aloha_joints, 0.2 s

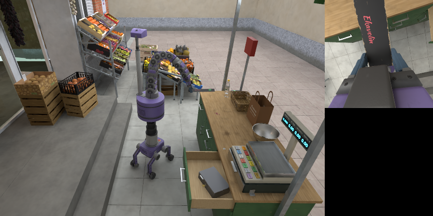R joints 65 2 -8 30 32 11 -26, 265 -407 530, 20 -32 -93, -85 -53 0, 70. Torso joints 233. Base. Camera -1590 -1447 1589, 67 53 -53, 62 -78 0
[1.127, 0.037, -0.143, 0.527, 0.551, 0.195, -0.446, 0.74, 0.233, 0.000, 0.000, 0.000]

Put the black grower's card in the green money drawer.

[1.124, 0.036, -0.145, 0.528, 0.552, 0.194, -0.443, 0.72, 0.233, -0.012, -0.006, -0.007]
